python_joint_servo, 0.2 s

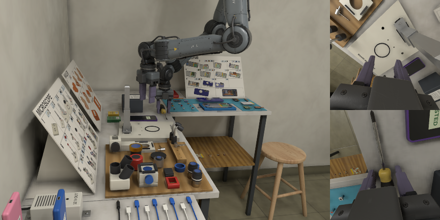R joints 12 8 -44 52 -24 -53 -57, 348 -109 16, 0 0 -100, 88 48 0, 46. L joints -17 2 -4 101 -14 -83 83, 324 208 169, 0 -2 -100, 91 -42 1, 46. Torso joints 699. Base. Camera -113 1353 515, 28 -91 -31, -95 -31 5
right.servo_j([0.206, 0.145, -0.763, 0.906, -0.415, -0.917, -0.992])
right.gripper.move(0.046)
left.servo_j([-0.293, 0.031, -0.064, 1.755, -0.245, -1.451, 1.450])
left.gripper.move(0.046)
torso.move(0.699)
base.move(0.000, 0.000, 0.000)

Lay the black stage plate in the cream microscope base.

right.servo_j([0.207, 0.145, -0.764, 0.905, -0.414, -0.917, -0.992])
left.servo_j([-0.354, 0.029, 0.040, 1.761, -0.297, -1.402, 1.383])
